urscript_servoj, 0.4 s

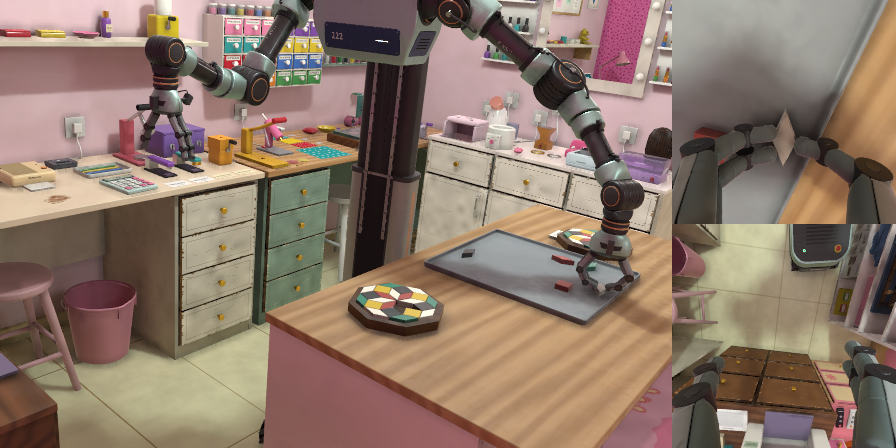R joints 29 7 85 7 -114 -91, 553 -282 242, 0 0 -100, 0 100 0, 126, tips 0 -75 146, 12 74 147, -12 74 147. L joints -28 56 43 91 -47 -139, 119 715 21, 0 0 -100, -13 99 0, 16, tips 0 18 130, 12 -15 132, -12 -14 131. Torso joints 931. Base. Camera 1684 874 629, -82 -47 -33, -52 85 8
servoj([0.5050, 0.1198, 1.4806, 0.1144, -1.9868, -1.5838]) # right
rq_move(0) # right
set_thumb([0.000, -0.075, 0.146]) # right
set_index([0.012, 0.074, 0.147]) # right
set_middle([-0.012, 0.074, 0.147]) # right
servoj([-0.4940, 0.9849, 0.7518, 1.5934, -0.8204, -2.4254]) # left
rq_move(223) # left
set_thumb([0.000, 0.018, 0.130]) # left
set_index([0.012, -0.015, 0.132]) # left
set_middle([-0.012, -0.014, 0.131]) # left
set_torso([0.931])
set_base([0.000, 0.000, 0.0000])

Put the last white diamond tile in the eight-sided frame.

servoj([0.5072, 0.1202, 1.4760, 0.1146, -1.9851, -1.5843]) # right
servoj([-0.7563, 1.1668, 1.0709, 1.6833, -0.7367, -2.0183]) # left
rq_move(253) # left
set_thumb([0.000, 0.010, 0.125]) # left
set_index([0.012, -0.007, 0.128]) # left
set_middle([-0.012, -0.008, 0.128]) # left
set_base([0.000, 0.000, 0.0004])
